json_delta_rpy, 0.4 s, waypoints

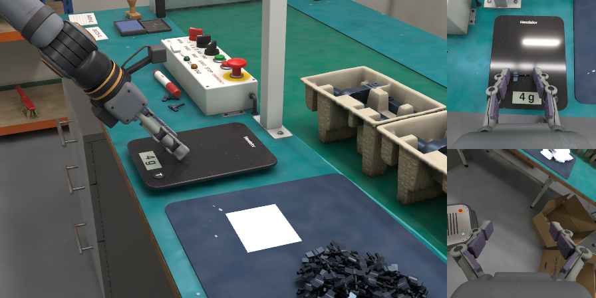R 485 -303 893, 37 68 -63, 93 -29 23, 106. L 306 621 789, 42 47 -78, 74 -67 0, 48. Camera 745 -122 1233, -37 80 -47, 91 42 -1

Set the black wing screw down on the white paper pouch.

{"right": {"position": {"x": -0.3, "y": -0.2, "z": 0.1}, "rotation": {"roll": 0.1, "pitch": -0.1, "yaw": 0.0}}, "left": {"position": {"x": -0.2, "y": 0.2, "z": 0.0}, "rotation": {"roll": 0.1, "pitch": 0.0, "yaw": 0.0}, "grip": 0.25}}
